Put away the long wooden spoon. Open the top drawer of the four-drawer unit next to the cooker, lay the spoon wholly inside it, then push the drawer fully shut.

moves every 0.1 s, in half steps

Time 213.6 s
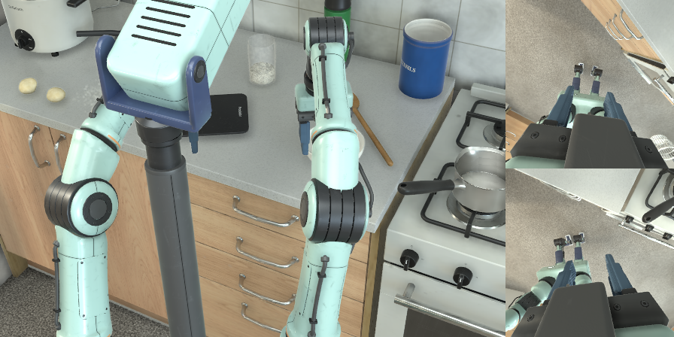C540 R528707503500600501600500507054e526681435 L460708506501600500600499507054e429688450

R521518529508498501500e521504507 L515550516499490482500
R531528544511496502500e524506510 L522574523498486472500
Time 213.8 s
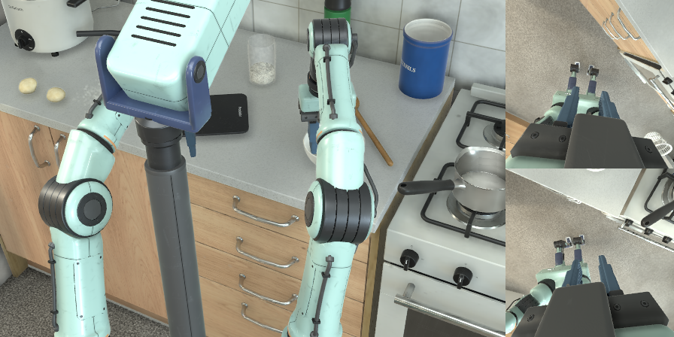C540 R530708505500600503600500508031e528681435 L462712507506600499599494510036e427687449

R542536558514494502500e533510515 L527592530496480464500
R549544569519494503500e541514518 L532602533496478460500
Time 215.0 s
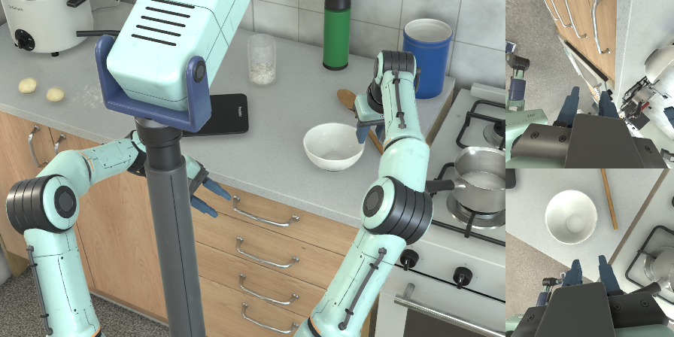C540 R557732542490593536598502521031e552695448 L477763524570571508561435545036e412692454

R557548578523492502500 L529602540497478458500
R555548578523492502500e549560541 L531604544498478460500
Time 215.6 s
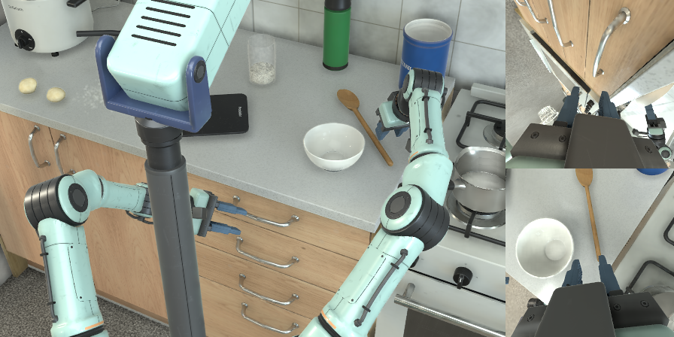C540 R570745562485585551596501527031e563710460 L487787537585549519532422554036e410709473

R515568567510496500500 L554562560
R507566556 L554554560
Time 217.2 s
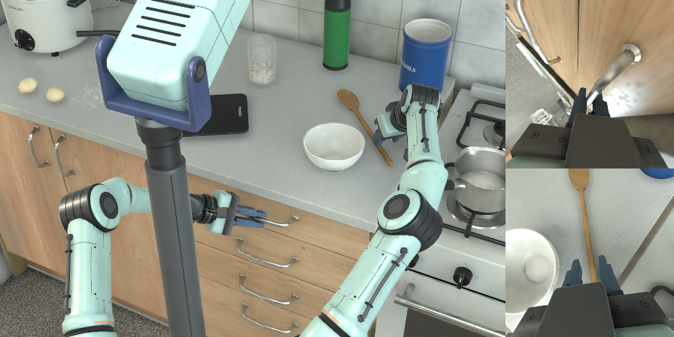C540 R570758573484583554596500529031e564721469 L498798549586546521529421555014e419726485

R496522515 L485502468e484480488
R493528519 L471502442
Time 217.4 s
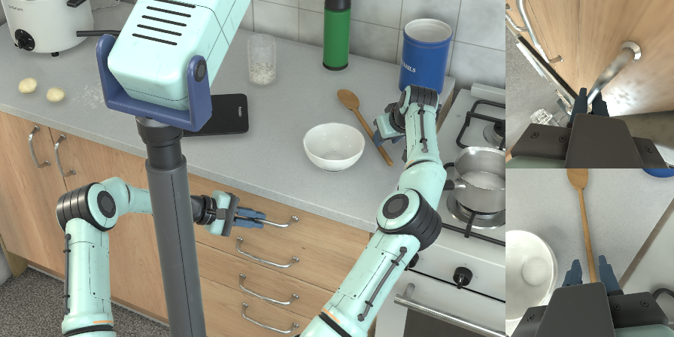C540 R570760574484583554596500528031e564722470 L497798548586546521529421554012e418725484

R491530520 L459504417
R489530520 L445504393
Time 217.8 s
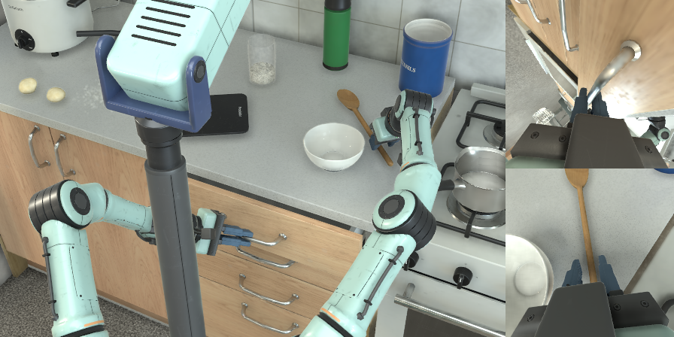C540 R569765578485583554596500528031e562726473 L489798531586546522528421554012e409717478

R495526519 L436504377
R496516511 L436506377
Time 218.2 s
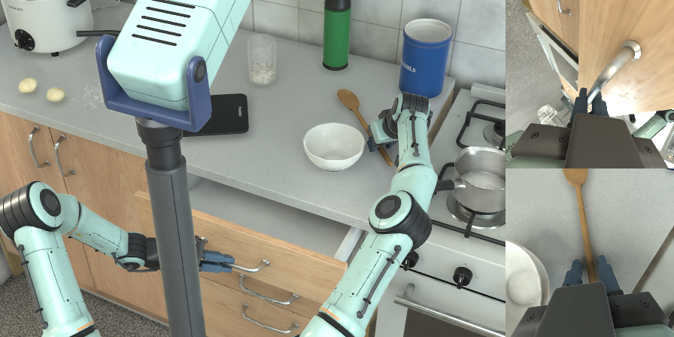C540 R568768580485583554596500527031e561728476 L478798512586546522528421554012e399710469

L453506408
L465506431
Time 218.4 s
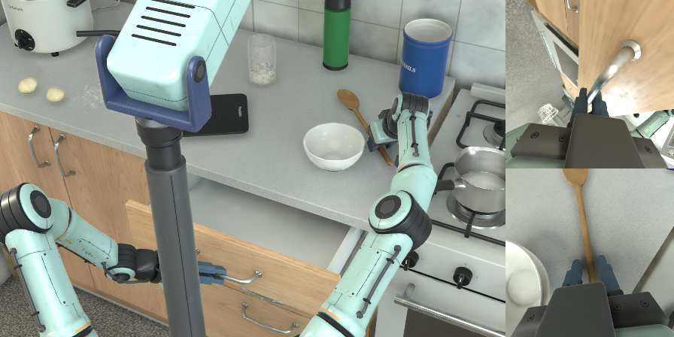C540 R568768580485583554596500527031e561728476 L475797505586546522528421554012e396708465

L476504453
L486504474
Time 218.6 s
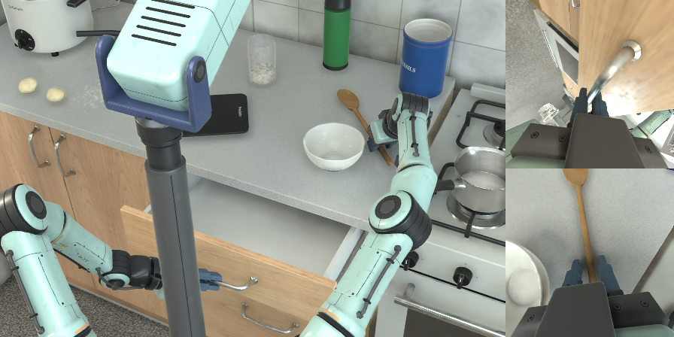C540 R568768580485583554596500527031e561728476 L473797501586546522528421554012e394706463

hold
hold
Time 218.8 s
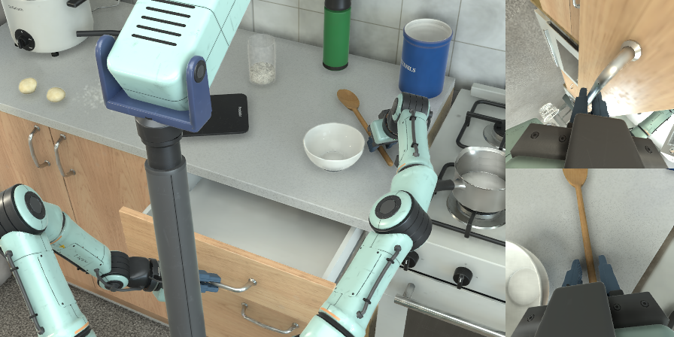C540 R568768580485583554596500527031e561728475 L472797501586546522528421554012e394706462

hold
R500500500500500500469
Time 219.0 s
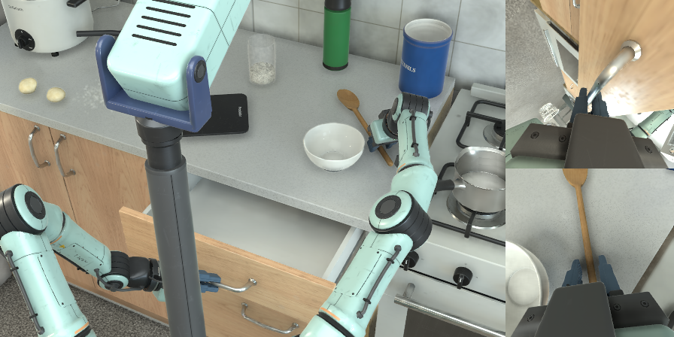C540 R568768580485583554596500527031e561728475 L472797501586546521528421554012e394706462

hold
hold
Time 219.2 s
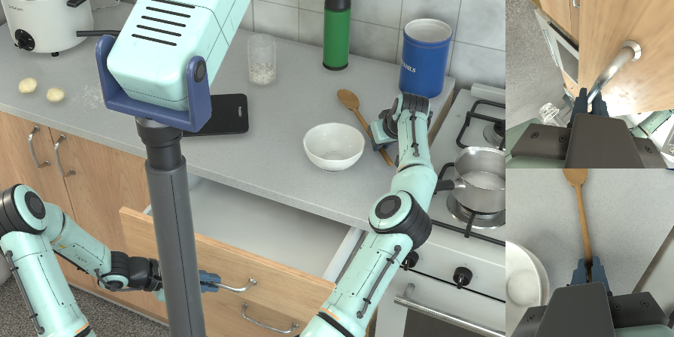C540 R568768580485583554596500527012e561728475 L472797501586546521528421554012e394706462

hold
R498496500
R500482500
R498460498
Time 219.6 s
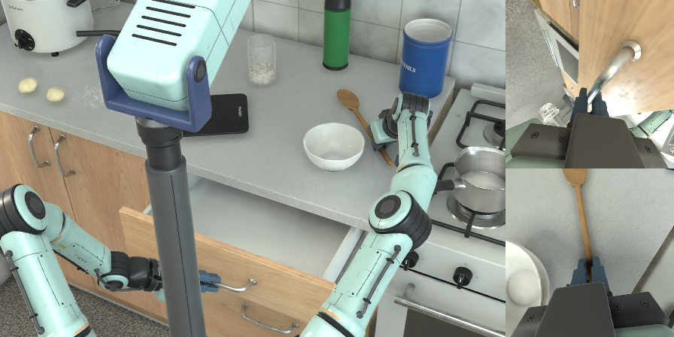C540 R568768580485583554596500527012e561728476 L472797501586546521528421554012e394706462

R493430495
R480410487
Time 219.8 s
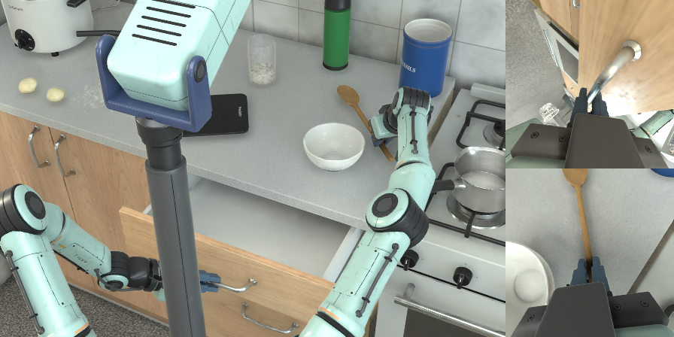C540 R568763580485583554596500527012e559727476 L472797501586546521528421554012e394706462

R464398475502500500500
R445402462
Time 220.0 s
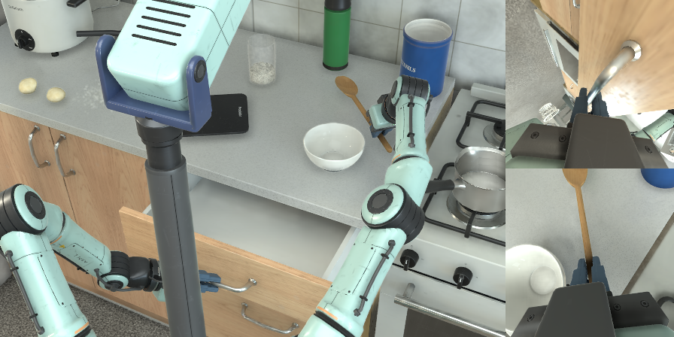C540 R566755578485583554596500527012e557723476 L472797501586546521528421554012e394706462

R434418452e507424440
R431440448
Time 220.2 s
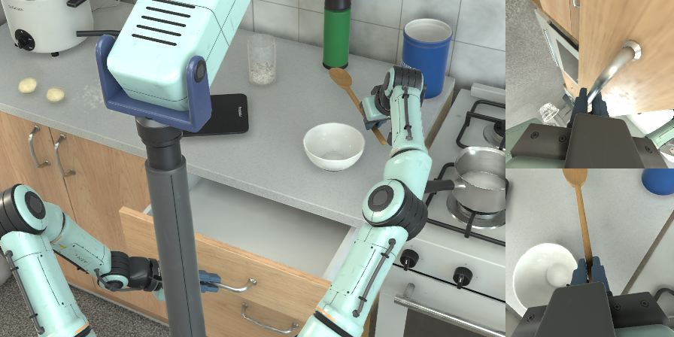C540 R561747575485582555596500527012e558717471 L472797501586546521528421554012e394706462

R440462457
R457478468
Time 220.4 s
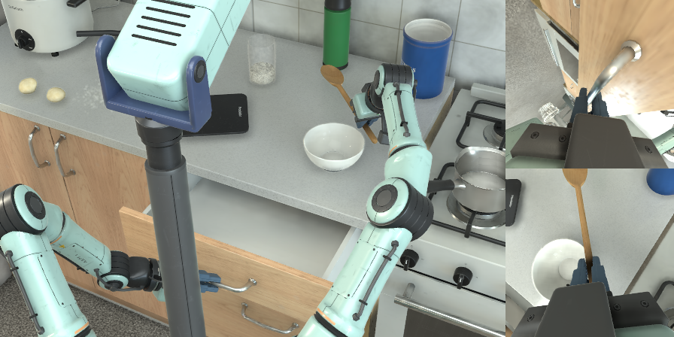C540 R555743571485582555596499527012e558711466 L472797501586546521528421554012e394706462

R475490484
hold
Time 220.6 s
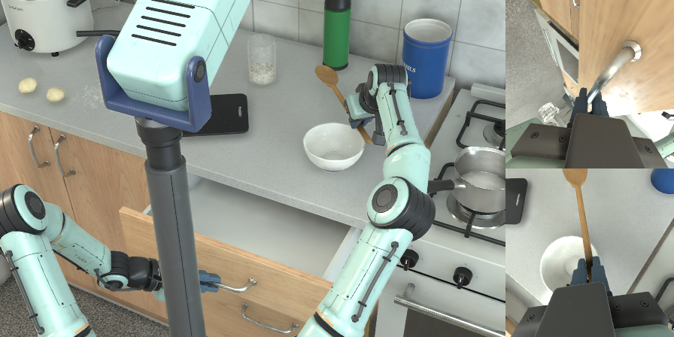C540 R552742569485582555596499527012e558709463 L472797501586546521528421554012e394706462

hold
hold
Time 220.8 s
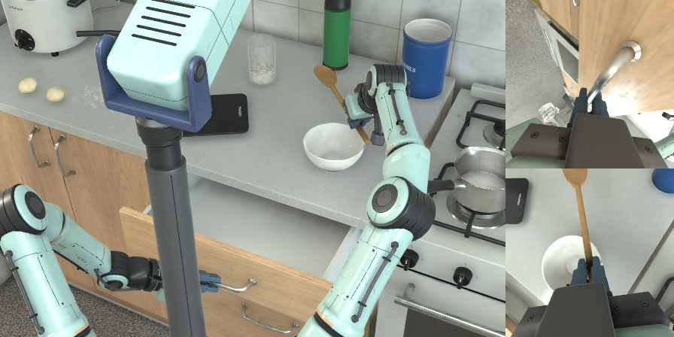C540 R552742568485582554596500527012e558709463 L472797501586546521528421554012e394706462

R484500490500494500500
R466500477500488500500
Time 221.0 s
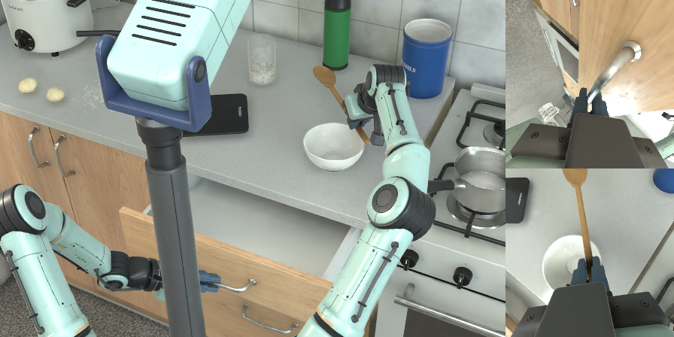C540 R551742568484583554596500528012e558709463 L472797501586546521528421554012e394706462

R437498457500476500500
R415498439500466500500
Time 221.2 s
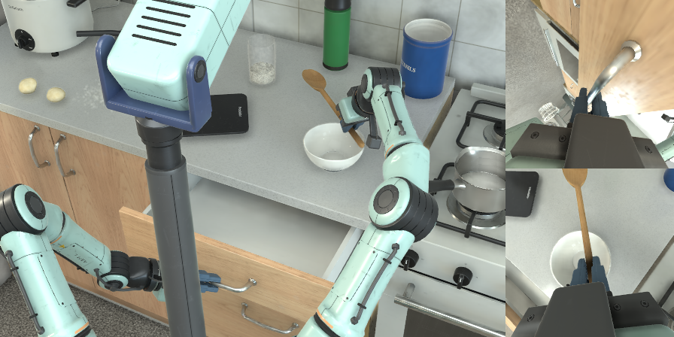C540 R546742564481582553594500535012e558706460 L472797501586546521528421554012e394706462

R395498426500458500500
R386500419500454500500e497462446
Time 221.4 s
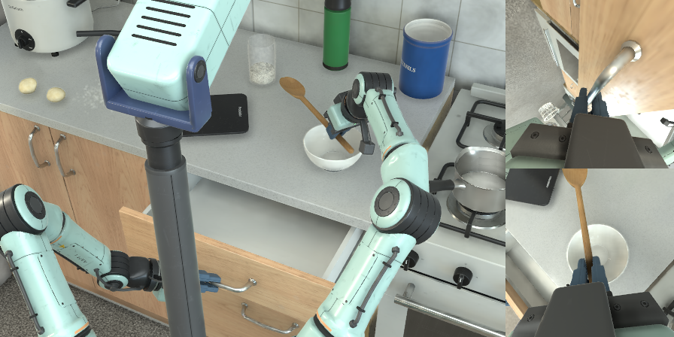C540 R537742558474582550589499546012e558702455 L472797501587546521528421554012e394706462

R381500416500452500500
R381502416500450502500
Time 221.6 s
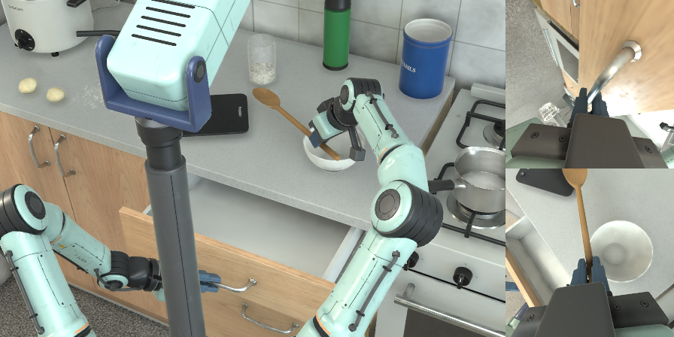C540 R527742551468582547581499558012e557699451 L472797500587546521528421554012e394706462

R383506415498450502500
R383512415498452502500
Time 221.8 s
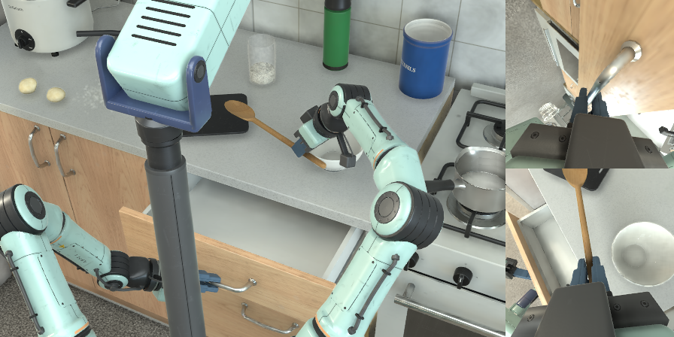C540 R517742544461582541572500569012e556697447 L472797500587546521528421554012e394706462

R388530419500454500500e505494481
R394550422500456500500
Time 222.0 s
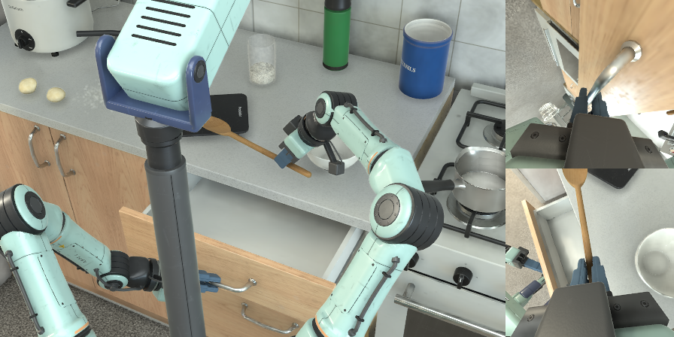C540 R507745537456582536562500578012e556696445 L472797500587546521528421554012e394706462

R410578433500462500500
R429598447500470500500
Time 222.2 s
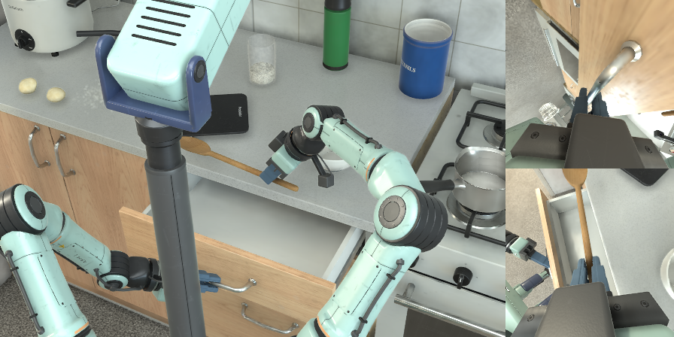C540 R500751532452582530553500585012e558697445 L472797500587546521528421554012e394706462

R452618463500480500500
R470628476500488500500
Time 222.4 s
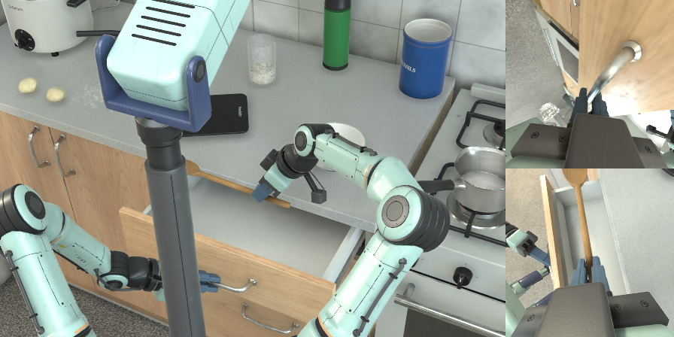C540 R496761529451583528548500587012e559698447 L472797500587546521528421554012e394706462

R486636488
R493638495
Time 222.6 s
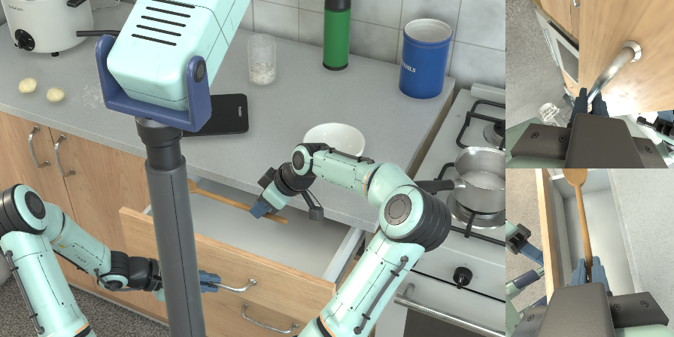C540 R495773528450583527547500588012e561701450 L472797500587546521529421554012e394706462

R498638498
R500634498
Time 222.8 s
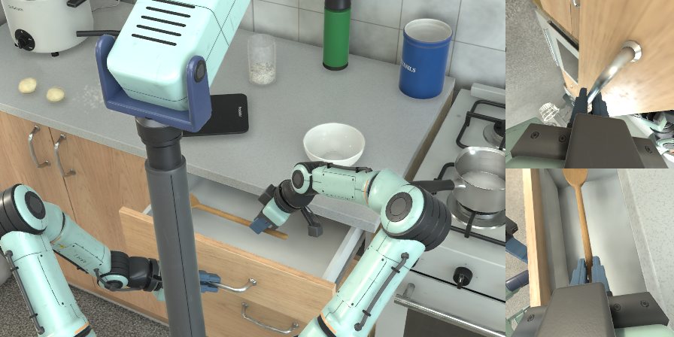C540 R494785528450583527547500588012e562705454 L472797500587546521529421554012e394706462

R500620498
R500600498
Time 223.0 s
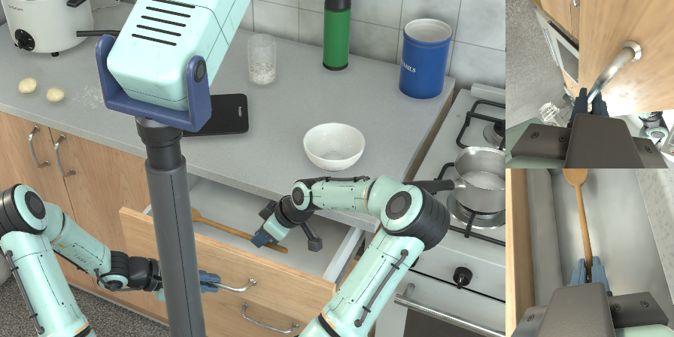C540 R494795528450583527547500588012e563709459 L472797500587546521529421554012e394706462

R500574500
R502550500500500500500
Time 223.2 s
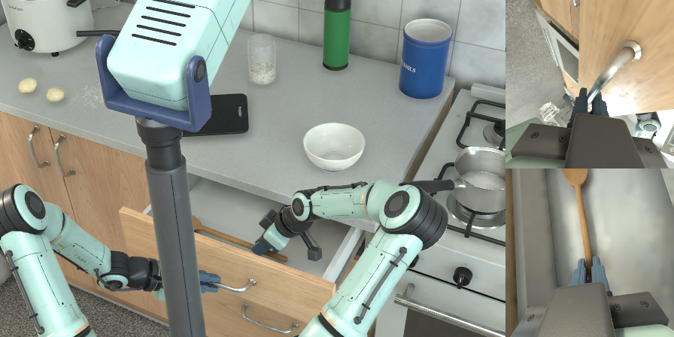C540 R494801528450583527547500588012e563712462 L472797500587546521529421554012e394706462

R502528500
hold
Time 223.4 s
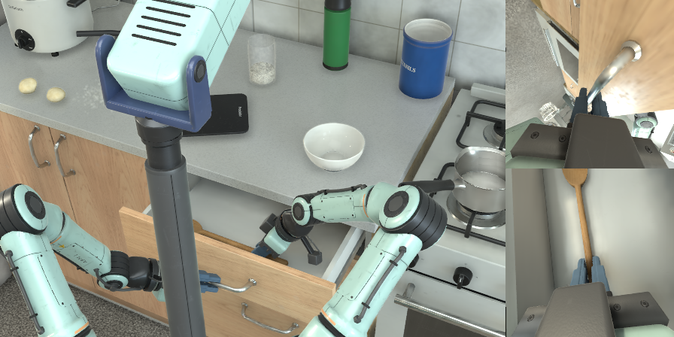C540 R495803528450583526547500588012e563714463 L472797500587546521529421554012e394706462

hold
hold
R498498500500500500520
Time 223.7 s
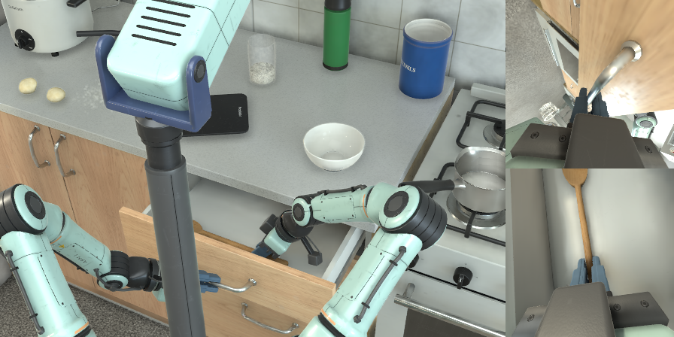C540 R495804528450583527547500588012e563714463 L472797500587546521529421554012e394706462

hold
hold
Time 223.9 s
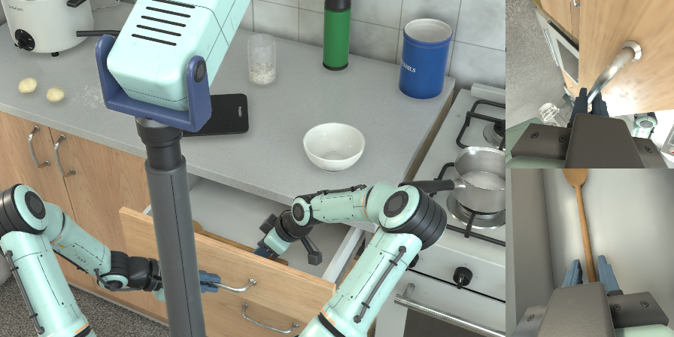C540 R494803528450583526547500588032e563714463 L472797500587546521529421554012e394706462

R500500500
R500498500
R500482500
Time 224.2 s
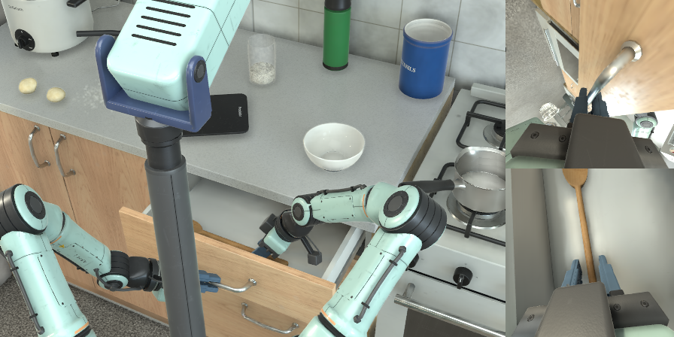C540 R494803528450583526547500588032e563714463 L472797500587546521529421554012e394706462

R500460500
R500426500
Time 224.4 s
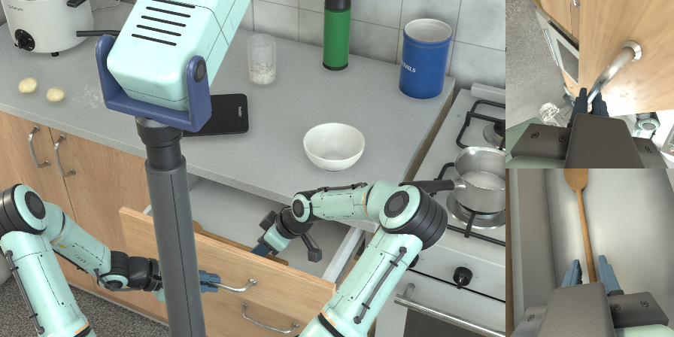C540 R495800528450583527547500588032e563713462 L472797500587546521529421554012e394706462

R500398500
R504374499e497454446
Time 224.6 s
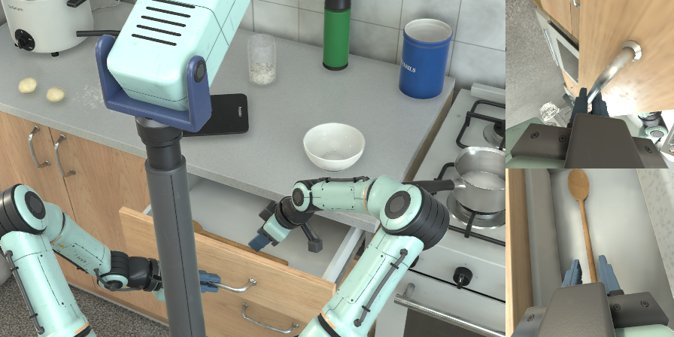C540 R495791528450583527547500588032e563709459 L472797500587546521528421554012e394706462

R508364497 L500504498
R519362491 L506506509
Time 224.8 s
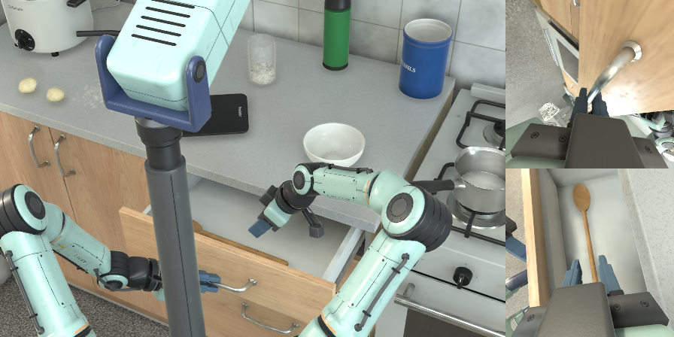C540 R495779528450583527547500588032e562705454 L472797500587545521528421554012e394706462

R532364485 L512504526
R549370478 L527504554
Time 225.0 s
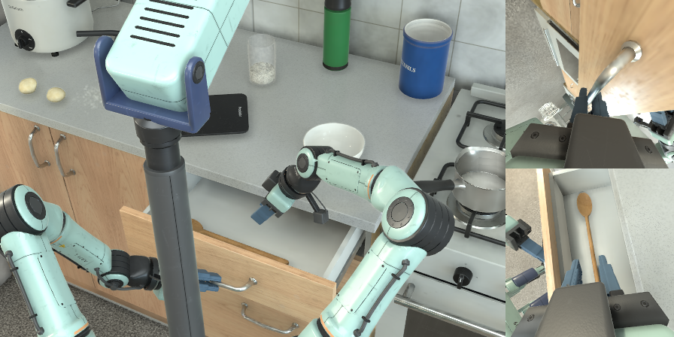C540 R498768526451583527547499588032e562701448 L473797502587545520529421554012e394706463

R565378476 L541504583
R573390474 L555504607
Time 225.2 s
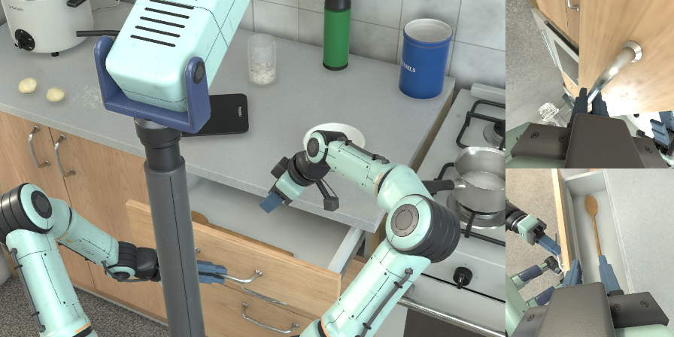C540 R503757524451583527547500588032e562699442 L477797509587546520529421555012e396708466

R575400472 L562504620
R563422476 L565504627
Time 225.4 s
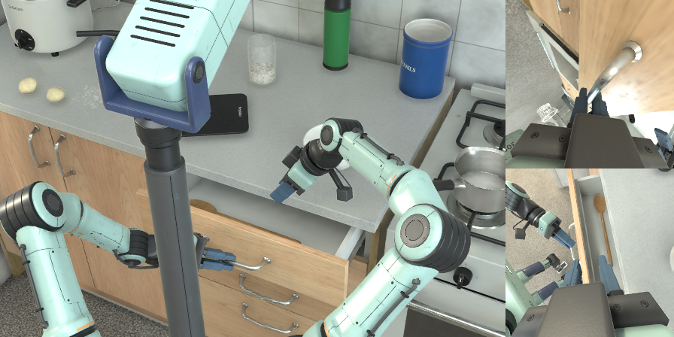C540 R509749521450583527547500588032e565699437 L482798518587546520529421555012e399711470

R550444482 L567504629
R529470491 L565504627
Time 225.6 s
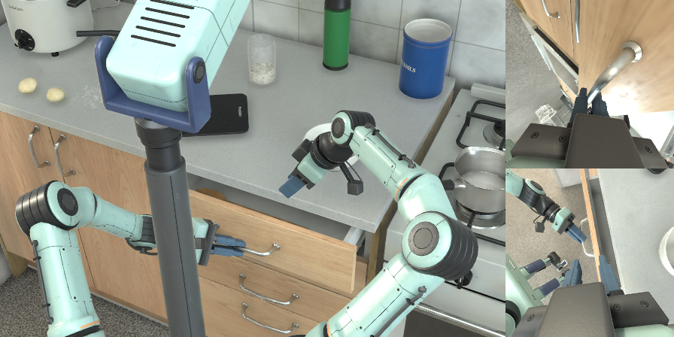C540 R513745520450583527547500588032e567700434 L487798529587545519529421555012e404715475

R514486498 L562504622
L553504605
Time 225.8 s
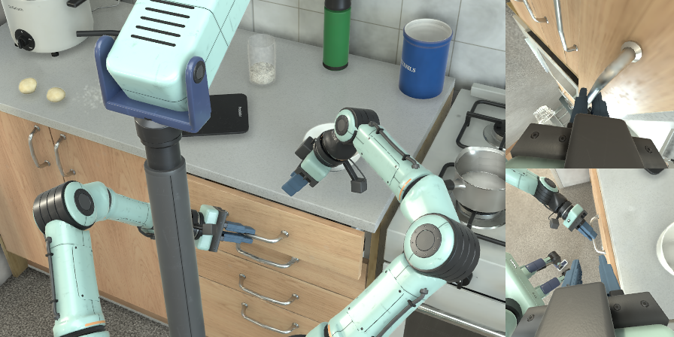C540 R514744519450583527547500588032e568700433 L492798538587545519529421555012e410719480

L544504584
L532504562
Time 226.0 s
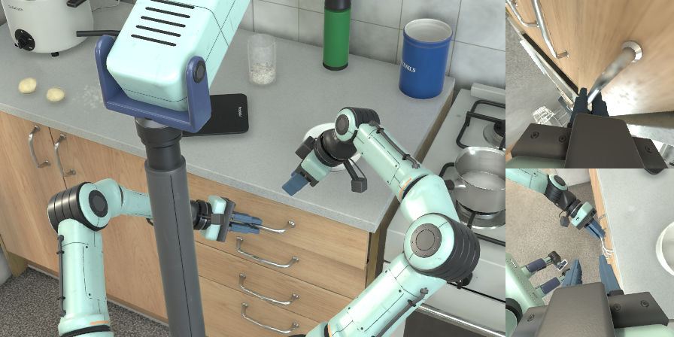C540 R514743519450583527547500588032e568700433 L496798545587545519529421555012e415723483

L523504543
L514504526
